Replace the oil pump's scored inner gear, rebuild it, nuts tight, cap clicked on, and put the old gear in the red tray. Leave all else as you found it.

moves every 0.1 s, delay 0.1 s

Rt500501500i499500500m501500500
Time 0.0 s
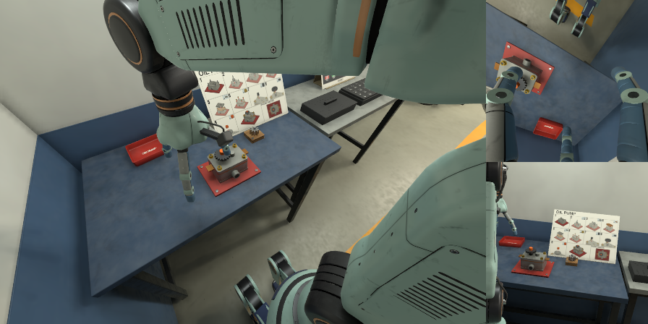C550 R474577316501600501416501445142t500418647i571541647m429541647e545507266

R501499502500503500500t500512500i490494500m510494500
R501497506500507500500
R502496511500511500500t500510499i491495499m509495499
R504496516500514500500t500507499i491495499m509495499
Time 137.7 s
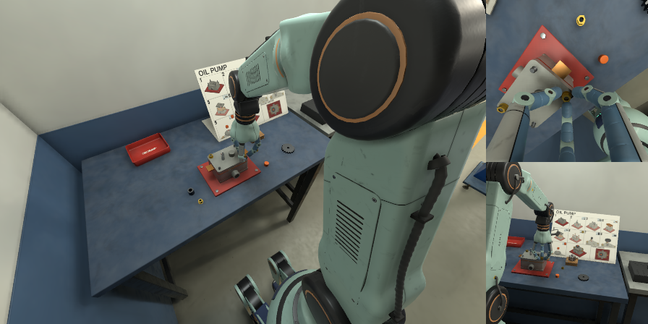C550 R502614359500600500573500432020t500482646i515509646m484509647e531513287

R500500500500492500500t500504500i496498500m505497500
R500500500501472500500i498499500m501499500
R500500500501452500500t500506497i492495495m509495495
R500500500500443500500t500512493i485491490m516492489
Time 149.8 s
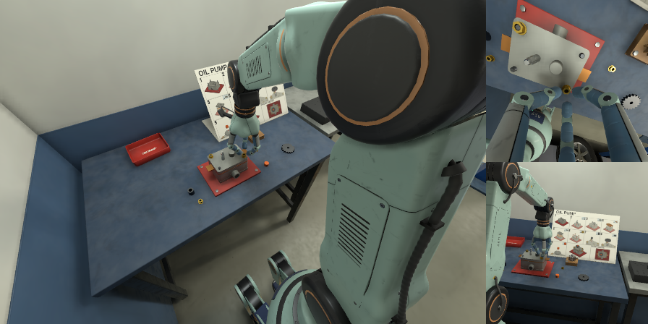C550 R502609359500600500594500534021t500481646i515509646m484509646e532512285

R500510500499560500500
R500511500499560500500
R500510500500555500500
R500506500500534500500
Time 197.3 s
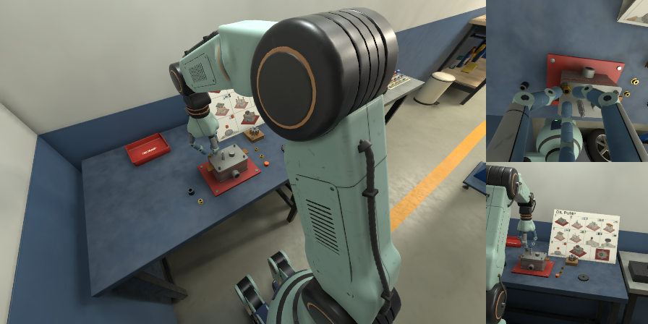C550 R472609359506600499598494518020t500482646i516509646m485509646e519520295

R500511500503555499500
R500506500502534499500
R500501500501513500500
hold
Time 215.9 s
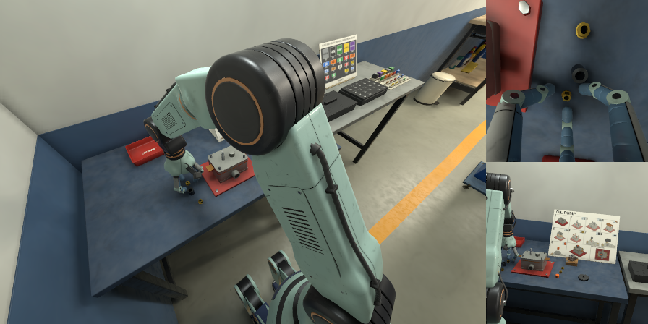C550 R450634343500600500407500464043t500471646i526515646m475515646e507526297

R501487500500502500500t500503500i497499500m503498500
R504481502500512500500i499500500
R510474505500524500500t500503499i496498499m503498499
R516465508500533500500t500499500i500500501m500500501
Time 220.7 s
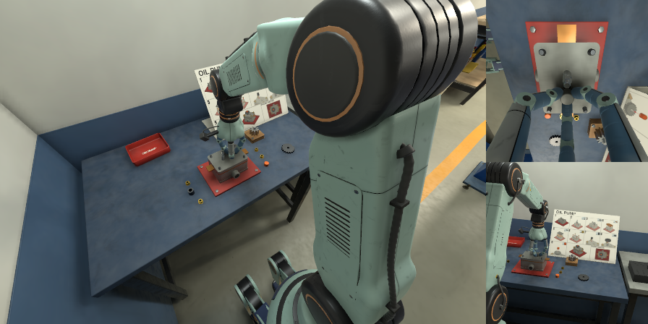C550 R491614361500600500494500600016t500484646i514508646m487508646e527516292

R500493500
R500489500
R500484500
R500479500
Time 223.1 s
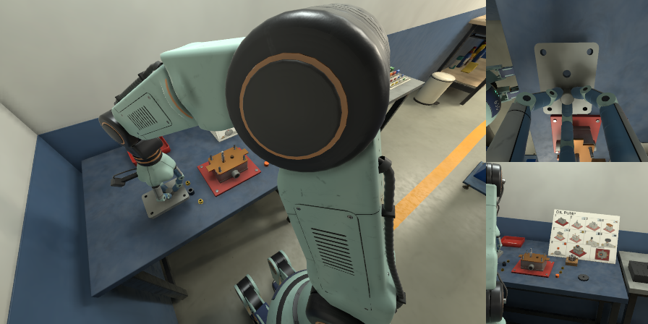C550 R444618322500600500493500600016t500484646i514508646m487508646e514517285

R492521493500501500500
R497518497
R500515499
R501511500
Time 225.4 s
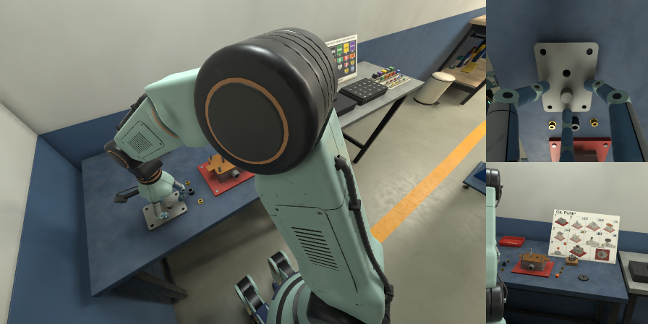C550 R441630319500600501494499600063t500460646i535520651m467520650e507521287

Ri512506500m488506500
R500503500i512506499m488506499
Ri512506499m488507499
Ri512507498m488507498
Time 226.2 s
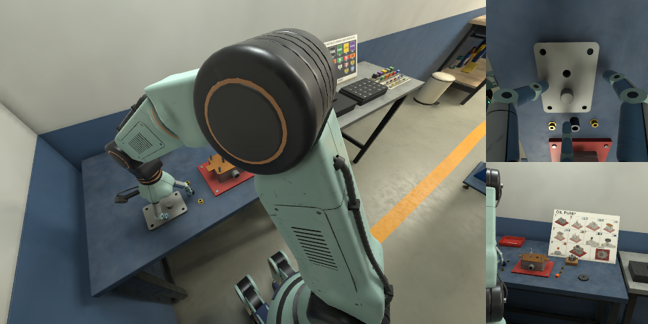C550 R441630319500600500494500600106t500459646i562536648m439535648e507522287

R501484501500499500500i505503499m496502500
R506480504500497500500i504502499m497502500
R512476509500494500500i504502499m496502499
R520471515499492500500t500501500i504502499m496502499
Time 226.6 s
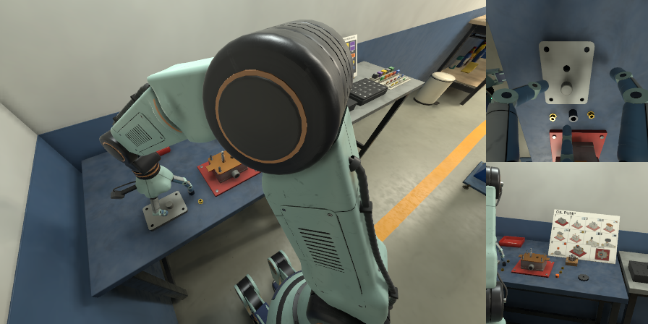C550 R441625320500600500493500600116t500459646i569540647m433539647e510519286

R526467519499491500500m496502499
R531467523500491500500t500502499i503502499m496502499
R534471525500491499500
R536477527500491499500
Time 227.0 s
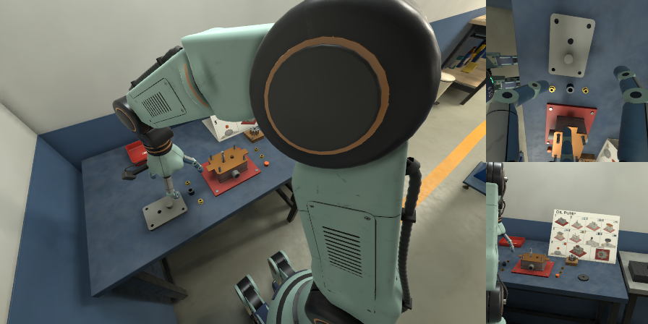C550 R453610328499600500479500598123t500460646i574542645m427542646e520515283

R538481529500490499500t500501500
R540486529500490499500t500501500
R541490530500491499500
R541494531501491499500t500501499
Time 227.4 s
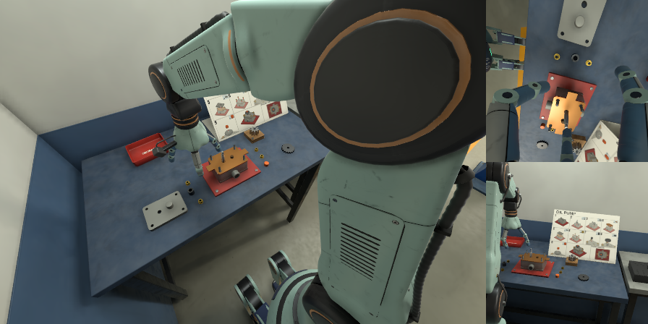C550 R469601340500600499465501594124t500462646i574543645m426542645e527512282

R540497530501491499500
R532503523500491499500
R523507516500491499500
R514508510500492499500
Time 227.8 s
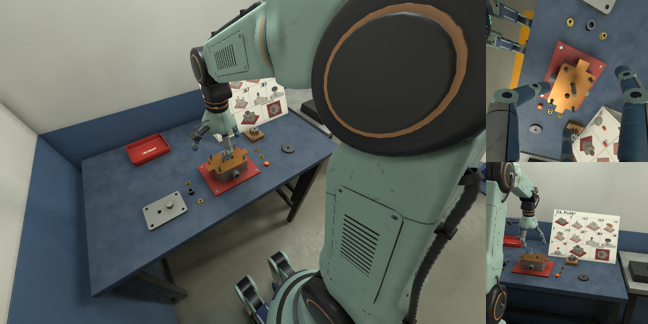C550 R484600351500600499454501589123t500463645i574543645m426542645e530512283

R508506505500495500500
R503504503501498500500
hold
hold
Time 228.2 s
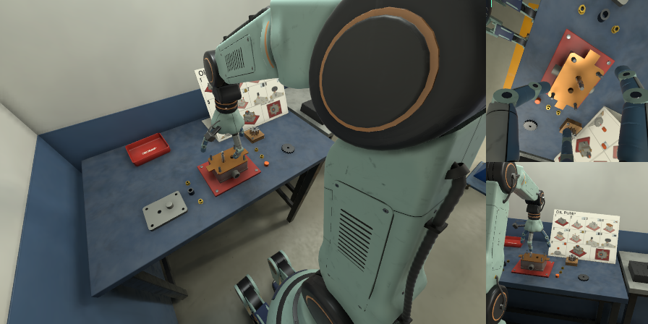C550 R490603355500600499445501584123t500463645i574543645m426542645e530512284

hold
hold
R500504500499499500500
R500508501
R500513501500499499500
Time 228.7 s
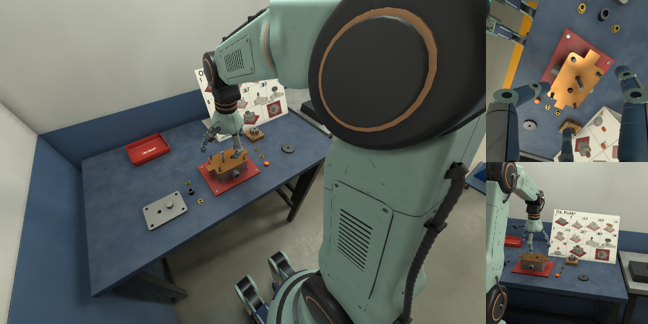C550 R490603355500600499445501583123t500463645i574543645m426542645e530513285

R500517500
R500519499
R500519500
R500519500
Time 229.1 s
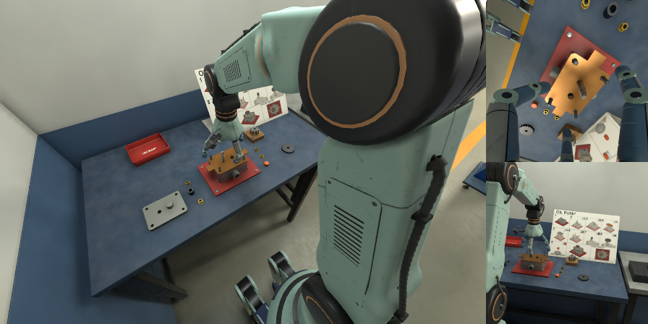C550 R490610355501600499444502583123t500463645i574543645m426542645e528514287

R500518500
R500514500
R500511500
R500507500
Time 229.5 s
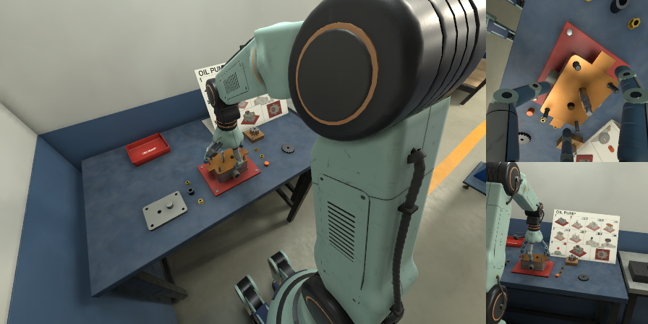C550 R490618355501600499444502583123t500463645i574543645m426542645e527515290

R500504500
R501501499
R501500499
hold
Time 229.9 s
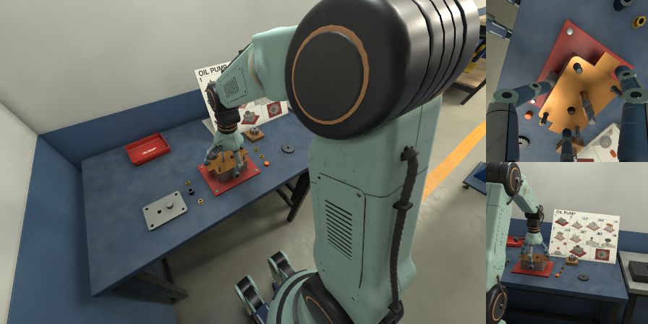C550 R490620355501600499444502583123t500463645i574543645m426542645e527515290

hold
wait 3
Rt500508502i498499500m503499500
Rt500505504i488493505m513493505
Rt500506503i488493505
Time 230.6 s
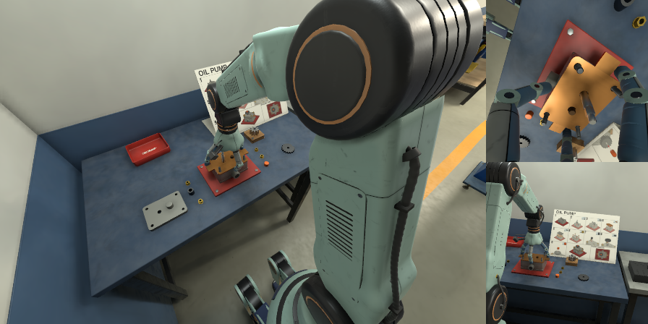C550 R490620355501600499444502583117t500467646i573542645m429541646e527515290

Rt500509501i488493504m512493504
Rt500512499i487493504m513493504
hold
Ri488492504
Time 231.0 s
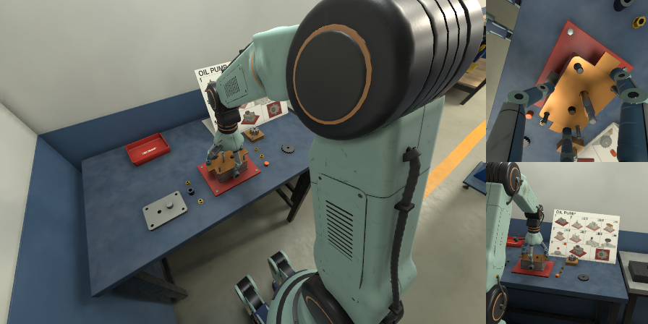C550 R490620355501600499444502583109t500470650i568540647m433539648e527515290

R500501500m513492504
hold
Ri487492504
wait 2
R500499500
R500497500
R500494500
R500492500
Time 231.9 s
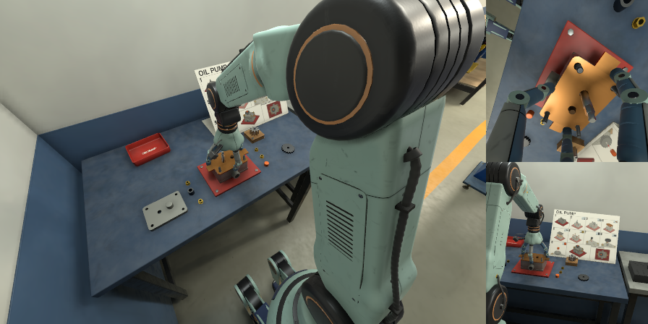C550 R490619355502600498444502583109t500470650i568540647m433539648e527515290

R500490500
R500490500
R500492500
hold
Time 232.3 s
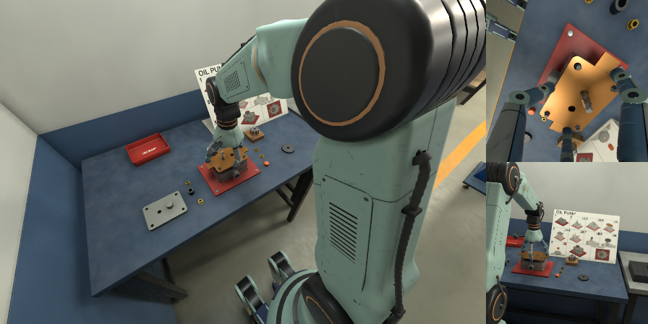C550 R490615355501600499444502583109t500470650i568540647m433539648e528514289

hold
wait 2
R500496500
R500494500
R500490500
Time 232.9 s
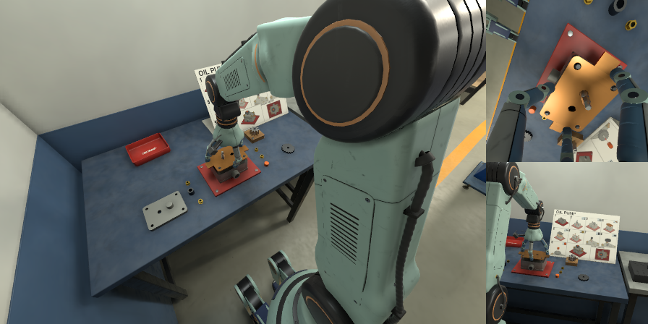C550 R490614355501600499444502583109t500470650i568540647m433539648e528514288

R500486500
R500482500
R500479500
R500477500
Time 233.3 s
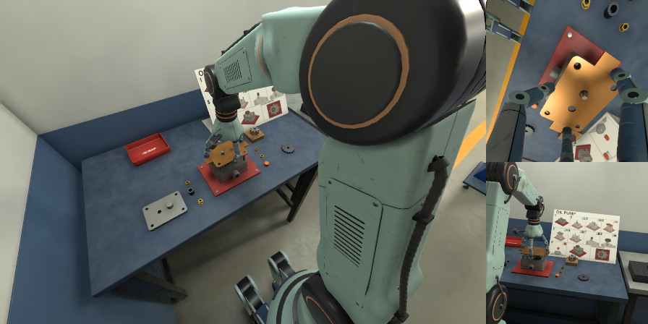C550 R490608355501600499444502583109t500470650i568540647m433539648e529513287

R502478501
R511485505
R522491511500500501500
R531496515
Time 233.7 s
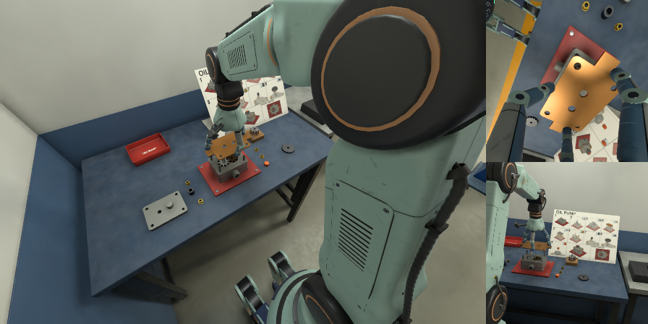C550 R493601356501600499444502583109t500470650i568540647m433539648e531512284

R537498517501500500500
R539501518
R539503518501500500500
R538506518
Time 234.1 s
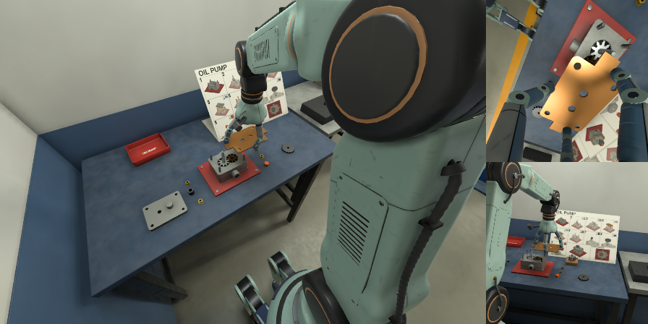C550 R509601364500600499444501583109t500470650i568540647m433539648e533512286

R538508517
R537509517
R537511517
R536514517501500500500
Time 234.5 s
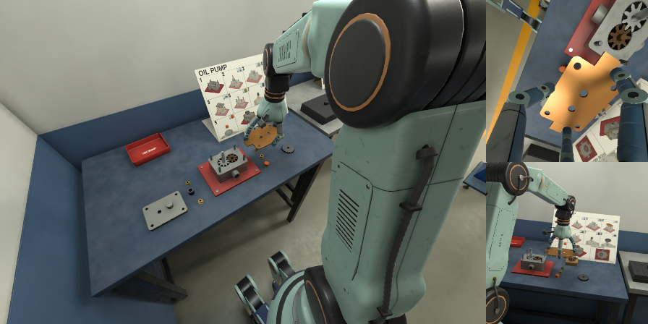C550 R524604370500600499444501583109t500470650i568540647m433539648e535514290

R535517516
R534520515
R532522515
R530524514
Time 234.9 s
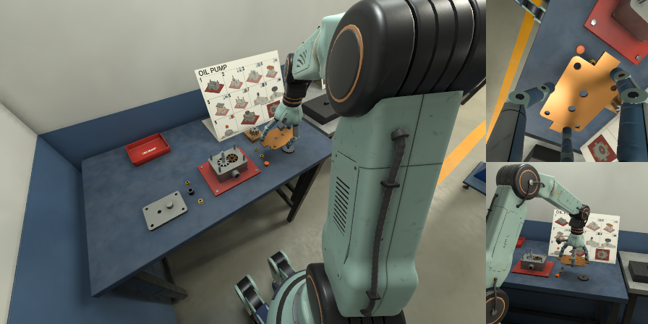C550 R541613378499600499444501583109t500470650i568540647m433539648e538517298

R529526513
R524524510502500500500
R516520507
R508518503
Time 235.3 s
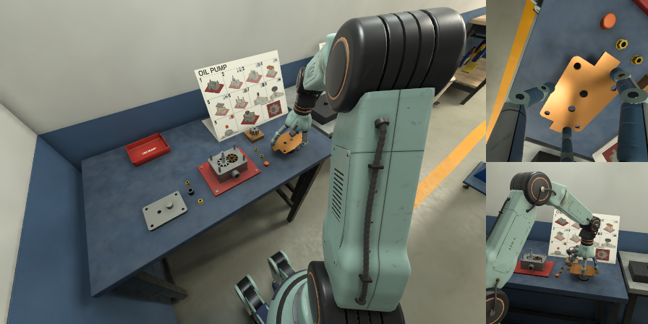C550 R552624384499600500443500582109t500470650i568540647m433539648e542522307

R502516501
R500513500
R500509499
R500505500
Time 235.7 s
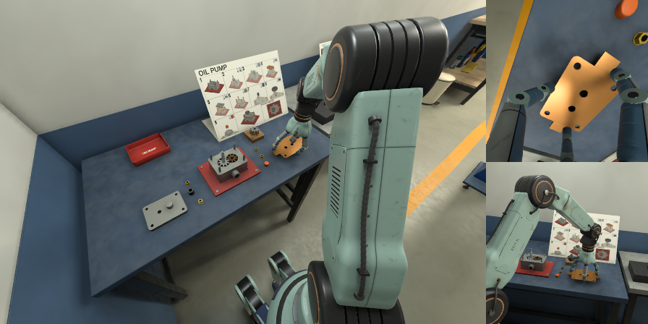C550 R553631384499600500443500582109t500470650i568540647m433539648e543524311

R500502500
hold
R500500500
hold
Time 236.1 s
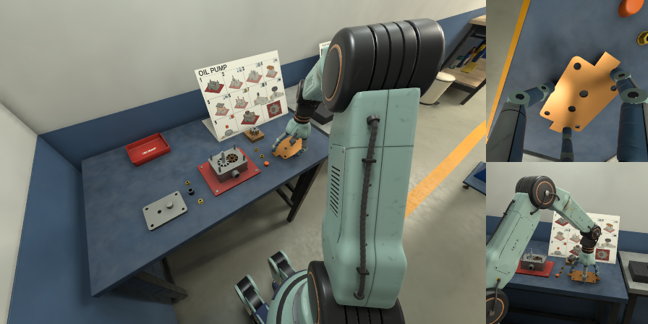C550 R553632384499600500443500582109t500470650i568540647m433539648e543525312

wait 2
Rt500489499i506503498m496502499
Rt500491498i507504497
Rt500491498i508505496
Rt500488499i504503498m495503498
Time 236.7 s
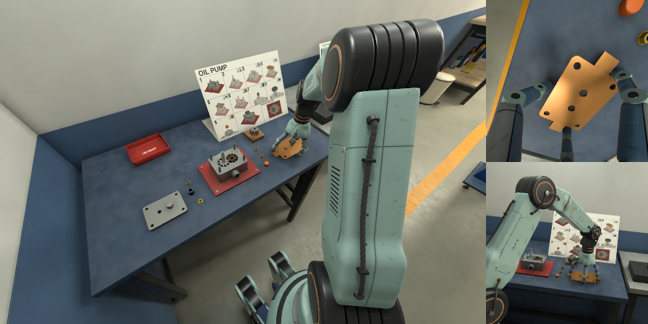C550 R553632385500600500443500582115t500465649i571541647m431540648e543525312

R500501500t500494499i501500500
Rt500500499i498499501
Rt500506498m499500499
Rt500506498
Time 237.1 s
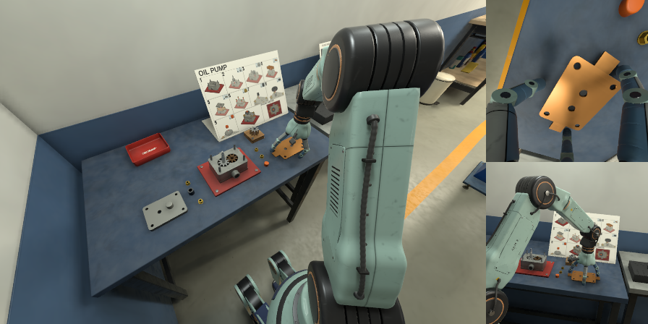C550 R553633385499600500443499582129t500455647i575544645m426543646e543525312

Rt500505498
Rt500504499
hold
hold
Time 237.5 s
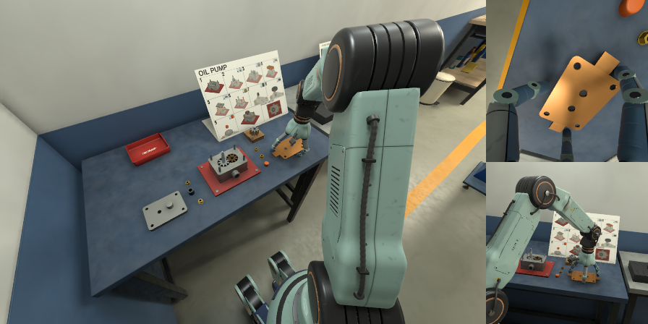C550 R553633385499600500443499582124t500462645i574543645m426542645e543525312

hold
R500499500t500499500
R500497500
R500495500
R500492500
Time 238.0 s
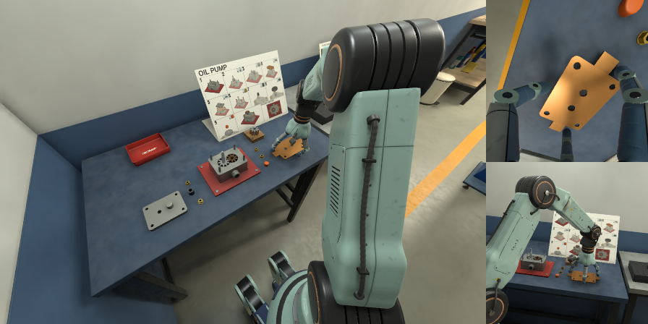C550 R553632385499600500443499582123t500463645i574543645m426543645e543525311

R500491500
R500494500
hold
hold
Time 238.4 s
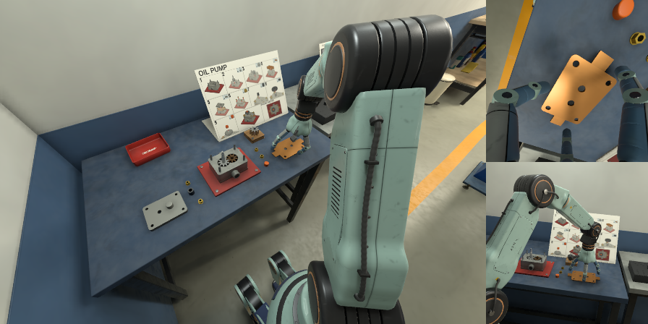C550 R553629385499600500443499582124t500462645i574543645m426543645e542524310

hold
R497497499500502499500t500486502i487492502m514493502
R495494498500504499500
R491490496500505500500i489493501m512494501
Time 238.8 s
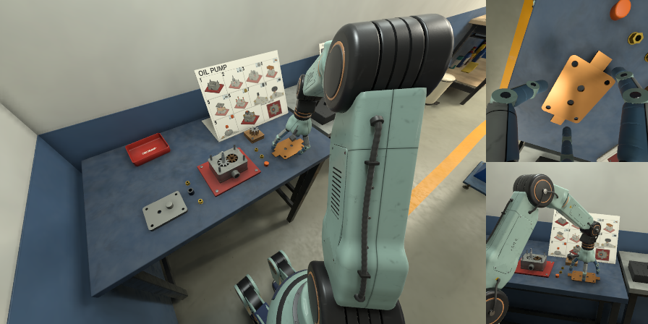C550 R552628384500600501445500584117t500455647i566538647m434538647e542523310

R487488495499505501500t500495500i491495500m509495500
R483486494499505500500i491495499m509495499
R480485493500505500500t500488499i491495499m509494499
R478487492500505500500t500487500i491495500m509494500
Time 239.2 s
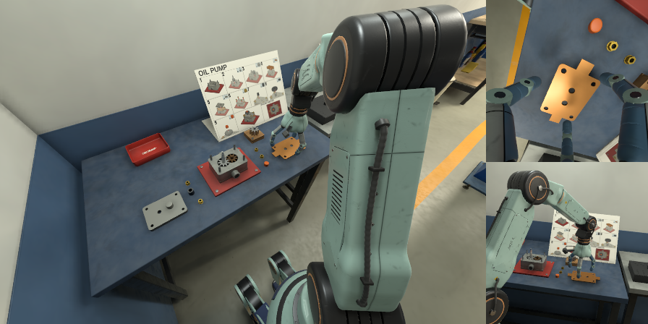C550 R546622382500600500452500588103t500446647i554531647m446531647e540521306

R478488492500505500500i490494500m511494500
R477489492500505501500i490494500m511494500
R476489491500506501500i490494500m510494500
R477490491499506500500i490494500m510494500
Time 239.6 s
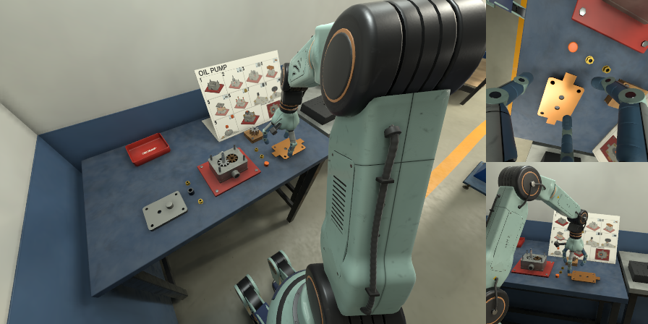C550 R536617378500600501459499591092t500434647i542524647m459524646e537518300

R476490492499505500500i490494500m510494500
R476490492500505500500t500501500i489494500m510494500
R477489491500505501500i489494500m510494500
R477489491500505501500i489494500m510494500
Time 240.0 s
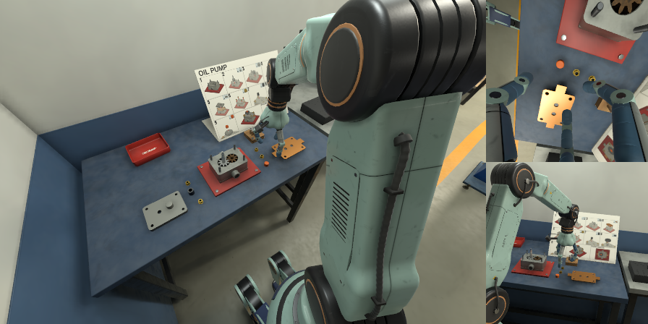C550 R526613374500600500467500594074t500434647i530517647m470517647e535516296

R476490492500505500500i489494500m510494500
R476490492500505500500t500510500i497498499m503499499
R477490491499505501500t500519499i491495495m509495495
R477489491499505501500t500514500i496498500m504498500
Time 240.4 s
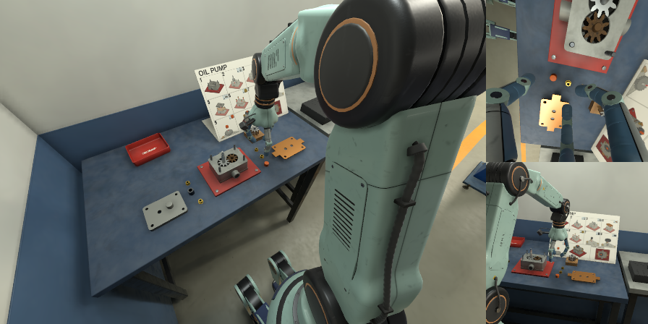C550 R516608371500600501474500597055t500441647i520512646m480512646e533515292

R476489492500506500500t500512500i498499502m501499502
R476490491500505500500t500512500i500500502m500500502
R476491491500505500500t500512500
R476491491499505501500t500512500
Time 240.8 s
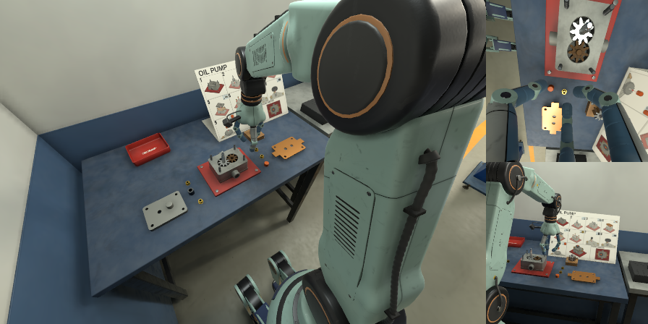C550 R506604367500600501482500598038t500459647i517510647m483510647e532514289

R476493492499505501500t500512500
R477497492500506500500t500513500
R479501492500505500500t500512500
R483504494500504501500t500506497i491494496m510494496
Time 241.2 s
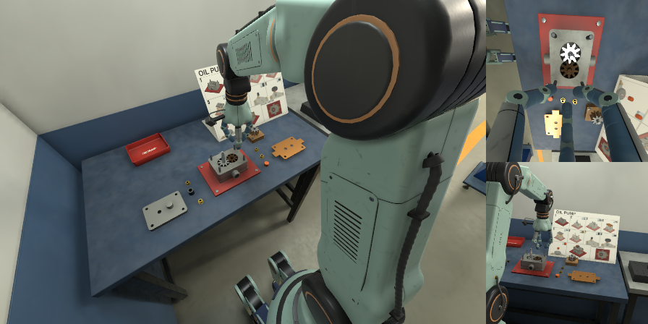C550 R495601363501600500490500600027t500475647i517510647m483510646e530514288

R488507496500503501500t500504500i500499500m500499500
R494510497t500506498i494496497m506497497
R498513499t500501501i504503502m496503502
R500514500
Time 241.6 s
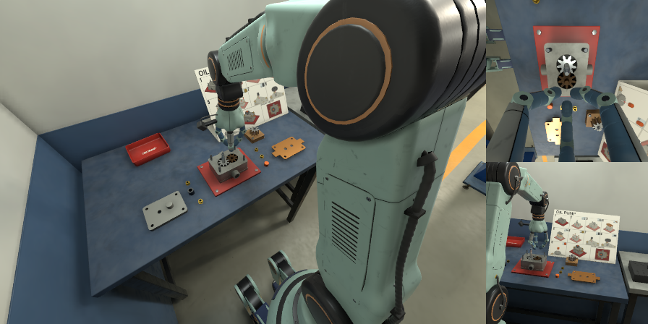C550 R491605361500600500494500600014t500483645i512506645m488507644e529514288

R500513500500500500500
R500510500m498501501
R500507500
hold
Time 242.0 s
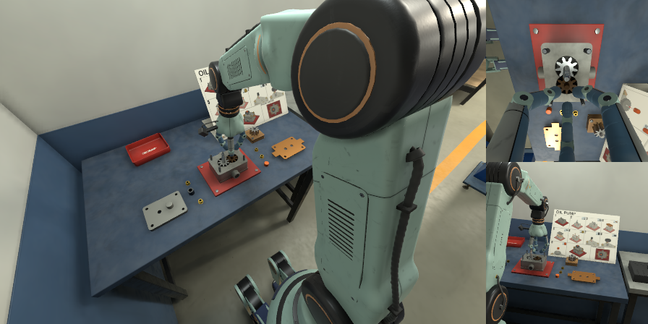C550 R491610362500600500494500600022t500481646i516509647m484510647e528515290

hold
R500500500
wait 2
R500504500
R500508500
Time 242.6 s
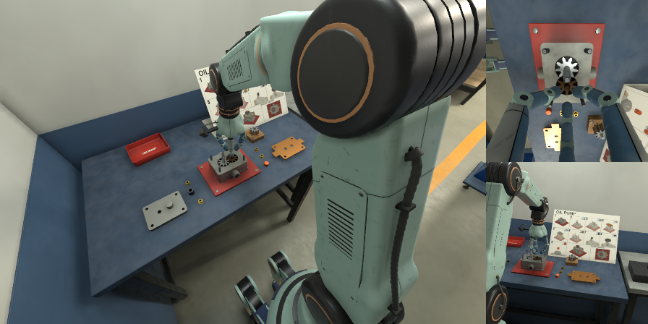C550 R491611361500600500494500600022t500481646i516509647m484510647e528515290

R500512500499500500500
R500514500
R500512500
R500509500
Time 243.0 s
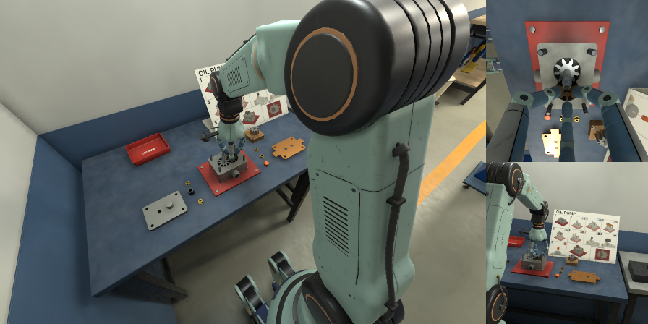C550 R491616361500600499494501600022t500481646i516509647m484510647e527516292

R500506500
R500504500
hold
hold
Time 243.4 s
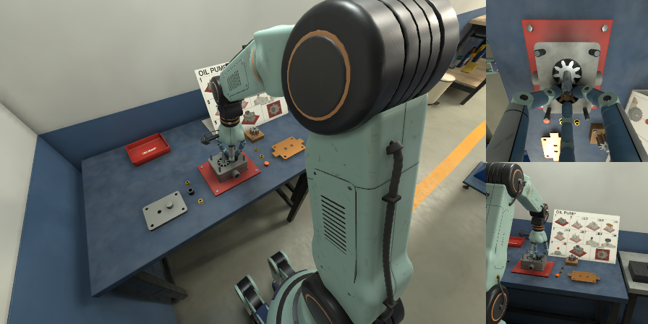C550 R491618362500600499494501600022t500481646i516510647m484510647e526517293

Rm499500500
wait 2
Rt500505500i496497500m504497500
hold
Rt500505500i496497500
Rt500505500i495497500m504498500
Rt500505500i499500500m504498500
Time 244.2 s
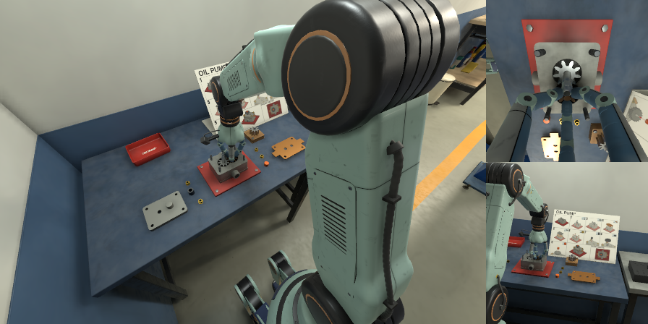C550 R491618361500600499494500600013t500486646i513507647m487507646e526517293

Rt500501500m504498500
Rt500503499i496497498m503498498
R500501500t500507496i489494494m508495495
Rt500510495i486492492m511493493
hold
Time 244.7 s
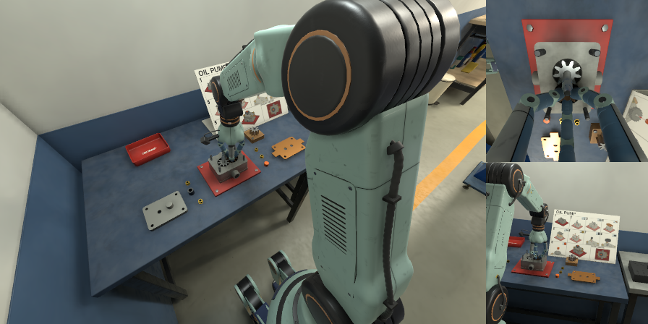C550 R491618361500600499494501600008t500488646i511506646m490506646e526517293

R500499500
R500497500t500509495
R500493500m511494493
R500488500t500510495i487492492m512493493
